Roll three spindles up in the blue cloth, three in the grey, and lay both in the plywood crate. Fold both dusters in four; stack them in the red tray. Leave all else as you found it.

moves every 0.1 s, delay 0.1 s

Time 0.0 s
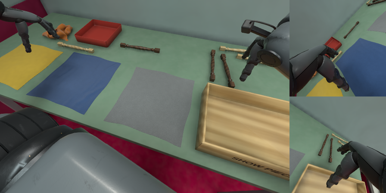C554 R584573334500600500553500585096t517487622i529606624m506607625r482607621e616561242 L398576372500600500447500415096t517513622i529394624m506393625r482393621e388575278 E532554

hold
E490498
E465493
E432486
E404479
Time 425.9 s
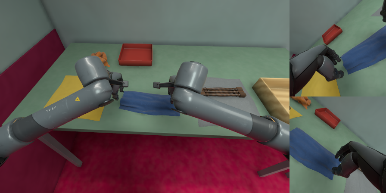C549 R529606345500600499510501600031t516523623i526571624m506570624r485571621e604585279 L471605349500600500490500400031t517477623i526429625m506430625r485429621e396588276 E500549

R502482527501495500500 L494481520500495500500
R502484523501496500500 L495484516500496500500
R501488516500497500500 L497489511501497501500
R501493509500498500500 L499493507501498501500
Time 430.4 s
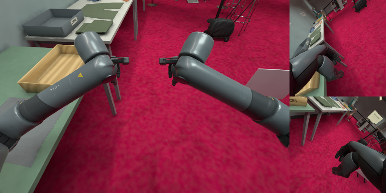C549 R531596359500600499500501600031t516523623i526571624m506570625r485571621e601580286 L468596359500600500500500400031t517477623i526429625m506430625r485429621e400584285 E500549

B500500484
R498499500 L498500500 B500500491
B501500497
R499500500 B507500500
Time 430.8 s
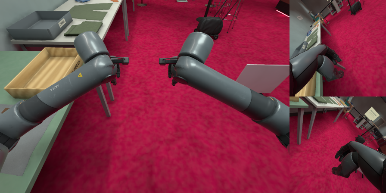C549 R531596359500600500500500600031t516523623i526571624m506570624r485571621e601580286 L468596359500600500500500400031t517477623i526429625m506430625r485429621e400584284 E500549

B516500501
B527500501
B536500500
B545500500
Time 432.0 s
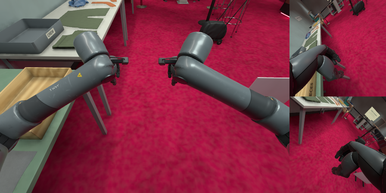C549 R531596359500600499500501600031t516523623i526571624m506570624r485571621e601580286 L468596359500600500500500400031t517477623i526429625m506430625r485429621e400584284 E500549

B557500500
B551500500
B543500500
B534500500
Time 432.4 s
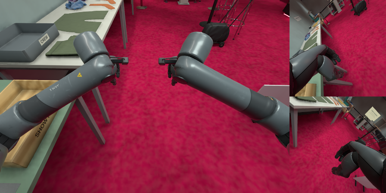C549 R531596359500600499500501600031t516523623i526571624m506570624r485571621e601579286 L468596359500600500500500400031t517477623i526429625m506430625r485429621e400584284 E500549

B524500500
B515500500
B505500501
B500500504
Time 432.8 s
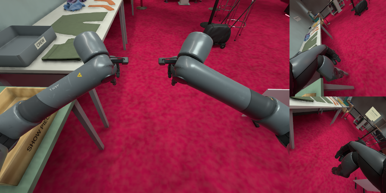C549 R531596359500600499500501600031t516523623i526571624m506570625r485571621e601579285 L468596359500600500500500400031t517477623i526429625m506430625r485429621e400584284 E500549

B499500511
B500500519
B500500527
B500500533
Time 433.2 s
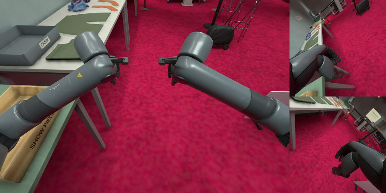C549 R530596359500600500500500600031t516523623i526571624m506570624r485571621e601580286 L468595359500600500500500400031t517477623i526429625m506430625r485429621e400584285 E500549

L499500499 B500500539
R499499499 B500500544
B500500550
L499500500 B500500555
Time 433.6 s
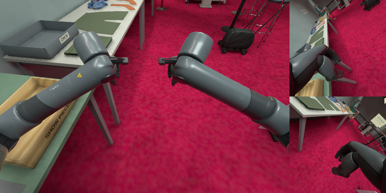C549 R530596359500600500500500600031t516523623i526571624m506570624r485571621e601580286 L468596359500600500500500400031t517477623i526429625m506430625r485429621e400584284 E500549

R499500500 B500500561
B500500565
L499499500 B500500570
B500500573
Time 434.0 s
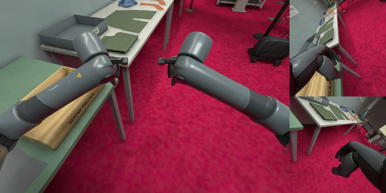C549 R530596359500600499500501600031t516523623i526571624m506570625r485571621e601580286 L468596359500600500500500400031t517477623i526429625m506430625r485429621e400584284 E500549

B500500577
R499500500 B500500580
B500500582
R500500500500499500500 L499500499 B500500583
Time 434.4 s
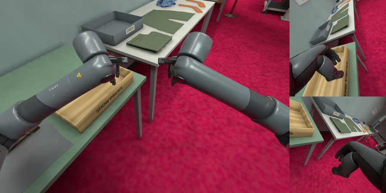C549 R530596359500600499500501600031t516523623i526571624m506570624r485571621e601580286 L468596359500600500500500400031t517477623i526429625m506430625r485429621e400584284 E500549

B500500584
B500500585
R500499499 B500500585
B500500584
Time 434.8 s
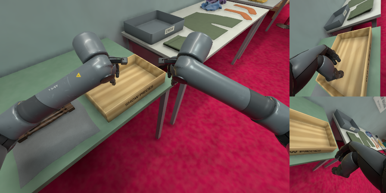C549 R530596359500600499499501600031t516523623i526571624m506570625r485571621e601580286 L467596359500600500500500400031t517477623i526429625m506430625r485429621e400584284 E500549

B500500583
B500500581
B500500578
B500500575
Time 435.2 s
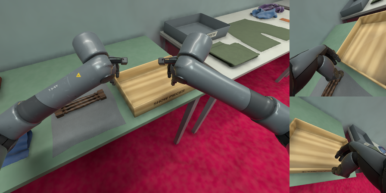C549 R530596359500600499499501600031t516523623i526571624m506570625r485571621e601580286 L467596359500600500500500400031t517477623i526429625m506430625r485429621e400584284 E500549

B500500571
B500500567
B500500562
L501500500 B500500557
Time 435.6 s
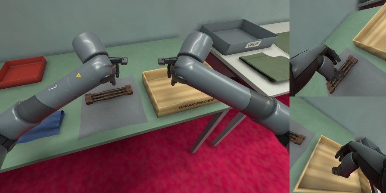C549 R530596359500600499499501600031t516523623i526571624m506570624r485571621e601580286 L467596359500600500500500400031t517477623i526429625m506430625r485429621e400584284 E500549

B500500552
R501500500 L501499500 B500500546
B500500540
B500500534
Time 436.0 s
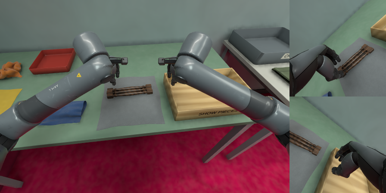C549 R530596359500600499499501600031t516523623i526571624m506570625r485571621e601580286 L468596359500600500500500400031t517477623i526429625m506430625r485429621e400584284 E500549

L501500500 B500500528
R501500499 B500500521
L501500500 B500500513
R502500500500501501500 L502500500 B500500506
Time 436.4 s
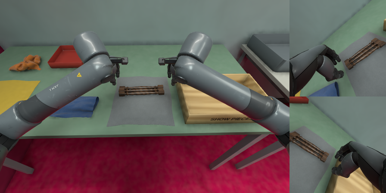C549 R530596359500600499499501600031t516523623i526571624m506570625r485571621e601580286 L468596359500600500500500400031t517477623i526429625m506430625r485429621e400584284 E500549

hold
hold
hold
hold
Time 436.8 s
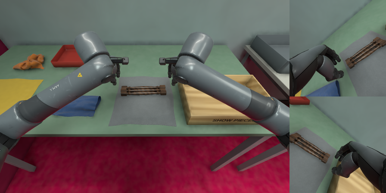C549 R531596359499600499500501600031t516523623i526571624m506570624r485571621e601580286 L468596359500600500500500400031t517477623i526429625m506430625r485429621e400584284 E500549

R499502503t500501500i500498500m500499500r500498500 L500502504t500499500r500502500
R499505508t501504500i500499500 L501504508t501495500i500503500m500501500
R499509516t500501500r500499500 L502509516t500499500i500502500
R498512524t500503500i500499500m500499500 L503513524t500497500i500502500m500502500
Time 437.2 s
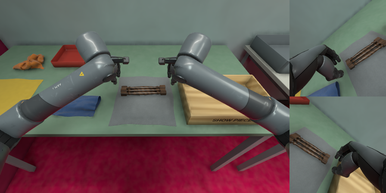C549 R530597362499600499500501600028t517525623i526570624m506569624r485569621e601580286 L468597362500600500500500400027t517474623i526431625m506430625r485431621e401584285 E500549

R497516529501500500500t500499500 L503516530t500501500i500499500m500501500
R496518532 L503518533t500501500
R496519534 L503519534
R497518534502500500500m500501500 L503519535
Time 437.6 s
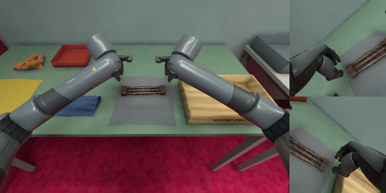C549 R529604375499600500500500600027t517525623i525569624m506568624r485569621e595581290 L470604375499600499500499400027t517475623i526431625m506431625r485431621e406584289 E500549

R497519533 L503519535i500501500
R496519533 L503519533501499499500
R496519530501500499500 L503519530
R497519526 L502519527
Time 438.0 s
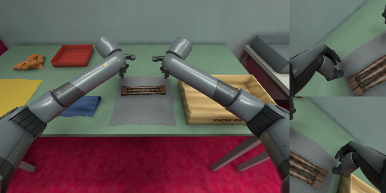C549 R527613390500600500500500600028t517525623i525569624m506569624r485569621e587581295 L471613390500600499500499400027t517475623i526431625m506431625r485431621e414584295 E500549

R498520519 L502520520
R498519513 L502520513
R499519508e495502501 L501519508
R501517505 L501517505501500500500e504502500
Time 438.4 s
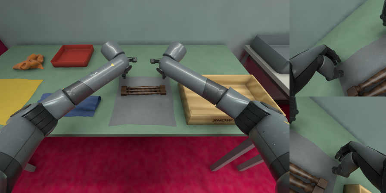C549 R527621397500600501500499600028t517525623i525569624m506569624r485569621e580582299 L472621398500600500500500400027t517475623i525431625m506431625r485431621e421584298 E500549

R501514503501500500500 L502515503e502502499
R500511501 L501511501
R500508500 L500507500
L500503500
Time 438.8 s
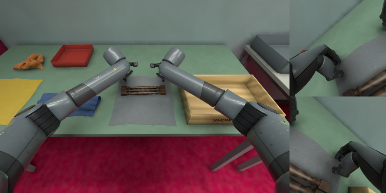C549 R527627399501600501500499600028t517525623i525569624m506569624r485569621e579583298 L472627399500600500500500400027t517475623i525431625m506431625r485431621e423585298 E500549

R499501499
hold
R500500500 L500500500
hold
R500500500
R500502500 L500502500
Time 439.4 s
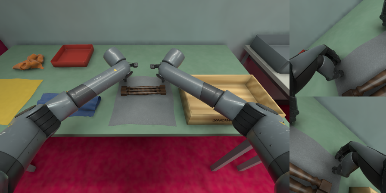C549 R527627399500600502500498600028t517525623i525569624m506569624r485569621e578583298 L472628399500600500500500400027t517475623i525431625m506431625r485431621e423585298 E500549

R500504500 L500504500
R500506500 L500506500
R500506500 L500506500
R501505500 L500505500
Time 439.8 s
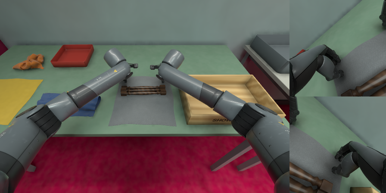C549 R527629399500600502500498600028t517525623i525569624m506569624r485569621e578584298 L472629399500600500500500400027t517475623i525431625m506431625r485431621e423586298 E500549

R501506501 L500506500i500499500m500499500
hold
hold
hold
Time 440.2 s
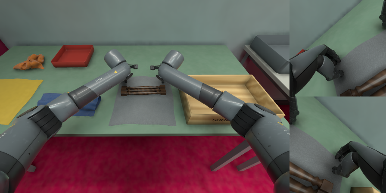C549 R527629399500600502500498600028t517525623i525569624m506569624r485569621e578584299 L472629400500600501500501400027t517475623i526431624m506431624r485431621e424586298 E500549

R500505501 Lt500501500
hold
Rt500500501 Lm500499501
Lt500501501
hold
R501505500
Rt501499500
Lt500502500
hold
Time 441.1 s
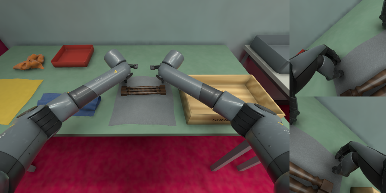C549 R527629399500600502500498600027t517525624i525569624m506569624r485569621e578584299 L472629400500600501500501400027t517475624i526431624m506431625r485431621e424586298 E500549

hold
L500505500
R500505501499500500500 Li500499501
hold
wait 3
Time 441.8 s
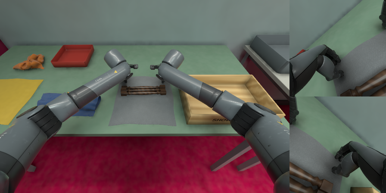C549 R527629399500600501500499600028t517525624i525569624m506569624r485569621e577584299 L472629400500600501500501400028t517476624i525431625m506431625r485431621e423586298 E500549

Li500499500
Lm500498500
hold
Rt500498500 Lt501500500
hold
Li500499500
Lm500500501
R500505501499500500500
R500505501498500500500
Rt500499500
Lt500499500
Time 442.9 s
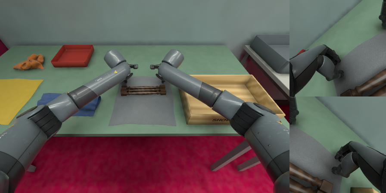C549 R527629399500600500500500600028t517524623i525568624m506569624r485569621e577583299 L472629400500600501500501400029t517476624i526431625m506431625r485431621e423586298 E500549

Ri500502501
hold
Lt499499500
Rt500501501
R500506500t500501500 L499505501
Ri500503501
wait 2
Rt500505500i500495500m500495500r500495500 Lt500495500i500505500m500505500r500505500
hold
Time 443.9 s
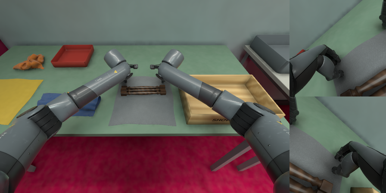C549 R527629400500600500500500600027t517525623i525568625m506569624r485569621e577583299 L472629400500600501500501400028t517475624i526431625m506431625r485431621e423586298 E500549

R500506500i499494500m500495500r500495500 L499506500t500495500i499505500m500505500r500505500
R500505499t500504500i499494500m500495500r500495500 Lt500494500i499505500m500505500r500505500
Rt500504500i499495500m500495500r500495500 L499505500i500505500m500505500r500505500
R501506499t500504500i499494500m500495500r500495500 L499505500t500493500i499506500m500505500r500505500
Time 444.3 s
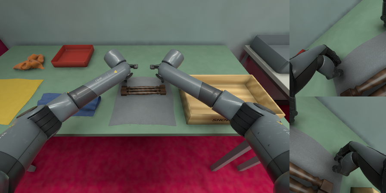C549 R526629399500600500500500600015t517530624i525561625m506562625r486562621e577584300 L472629400500600501500501400017t516472624i525438625m506438625r486438621e423586298 E500549

Rt500504500i499494500m500495500r500495500 L499505500t500492499i499506500m500505500r500505500
R501506499t500504500i499494500m500495500r500495500 Lt500491499i499506500m500505500r500505500
R501506499t500505500i499494500m500495500r500494500 L499505500t501491499i499506500m500505500r500505500
R501506498t500505500i499494499m500495500r501494500 Li499506500m500505500r500505500
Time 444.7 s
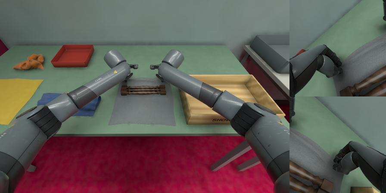C549 R527629399500600500500500600004t517534624i524554625m506556625r487556621e577584299 L472629399500600501500501400004t516465624i524445625m506444625r487444621e423586298 E500549

Rt500505500i500494499m500495500r501494500 Lt500494500i499507499m500505500r500505500
Rt500505500m500495500r500494500 L499505499t500494500m500505500r500506500
R501505499t500506500m500495500 Lt500497499i500504499m500501500
Rt500504499m500499499 L499506499t501492497i499508497m500503498
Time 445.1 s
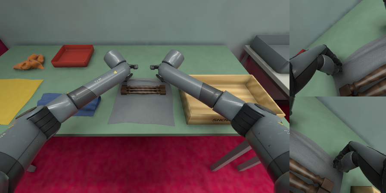C549 R526629398500600500500500600000t517538624i524549624m506551625r487549622e578584299 L472629399500600501500501400000t517462625i524447626m506449625r487451621e423586298 E500549

R501506499t501509497i500496498m500497498 Lt501487496i499510497m500504498
R501506498t501513496i499494498m500495498 L499505499t501486496i499511496
Rt501513496 L499505499m500504498
R502505499t502513496 L499505498
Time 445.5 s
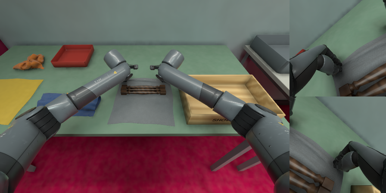C549 R526629398500600500500500600000t516539624i524548624m506550625r487547621e578584299 L473629399500600501500501400000t516461624i524448625m506449625r487452621e423586297 E500549

hold
R502505499
R501505498 L499505499
L499505498
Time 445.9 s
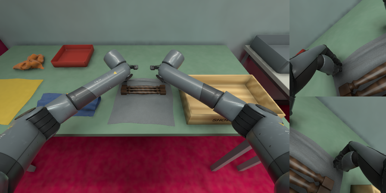C549 R526629397500600500500500600000t516540624i524549624m506550625r487547621e578584298 L473629398500600501500501400000t516461624i524448625m506449625r487452621e422587297 E500549

R501505499
R501505499 L499506499
R501505498 L499506499
L499506498
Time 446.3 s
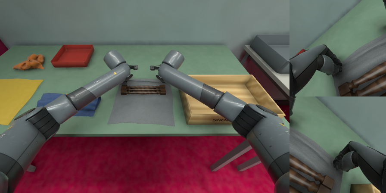C549 R526629397500600500500500600000t516540624i524548624m506550625r487547621e579584298 L473629398500600501500501400000t516461624i524448625m506449625r487452621e422587297 E500549

L498505498
R501505499 L498505498
L498506498
R501505498
